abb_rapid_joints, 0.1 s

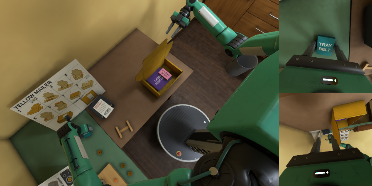R joints 21 24 1 78 82 -100 96, 587 -275 977, 0 86 -51, -100 0 0, 36. L joints 35 54 -53 64 68 -67 -19, 567 561 817, 1 0 -100, -39 -92 0, 69. Torso joints 811. Base. Camera 267 288 1694, 24 -18 -95, -72 -70 -6
T_ROB_R: MoveAbsJ [20.9,23.5,1.1,78.4,82.0,-100.5,96.2], vmax, fine, tool0;
T_ROB_R: g_MoveTo 35.8;
T_ROB_L: MoveAbsJ [34.7,54.1,-52.7,63.9,67.6,-67.0,-18.9], vmax, fine, tool0;
T_ROB_L: g_MoveTo 68.9;
Set_torso [811.1];
Set_base [0.0,0.0,0.0];

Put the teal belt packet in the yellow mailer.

T_ROB_L: MoveAbsJ [34.8,54.0,-52.8,63.7,67.6,-67.0,-19.0], vmax, fine, tool0;
T_ROB_L: g_MoveTo 64.9;
Set_base [0.0,0.1,0.0];
